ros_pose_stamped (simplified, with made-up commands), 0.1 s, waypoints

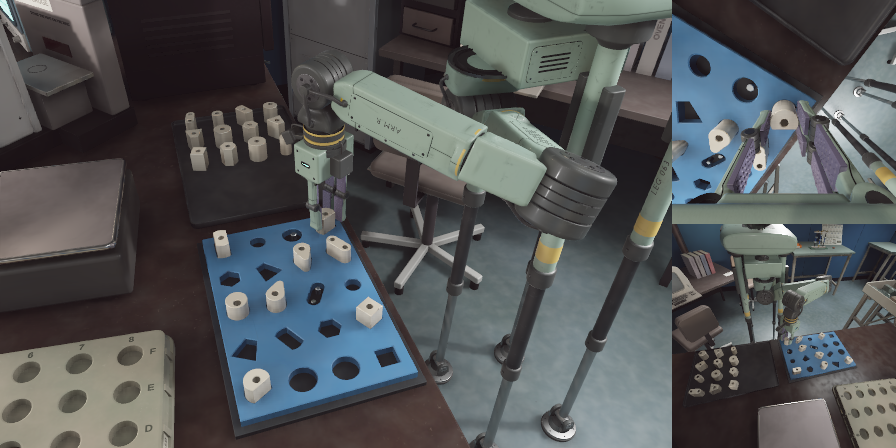R 539 72 55, 0 0 -100, -86 -50 0, 32. Base. Camera 753 801 659, -23 -73 -64, -95 31 0
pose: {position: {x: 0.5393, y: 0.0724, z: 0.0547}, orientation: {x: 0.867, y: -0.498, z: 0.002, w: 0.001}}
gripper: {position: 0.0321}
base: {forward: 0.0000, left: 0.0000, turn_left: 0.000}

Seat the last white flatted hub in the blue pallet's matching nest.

pose: {position: {x: 0.5392, y: 0.0724, z: 0.0479}, orientation: {x: 0.865, y: -0.502, z: 0.003, w: 0.001}}
gripper: {position: 0.0264}
base: {forward: 0.0000, left: -0.0002, turn_left: 0.000}
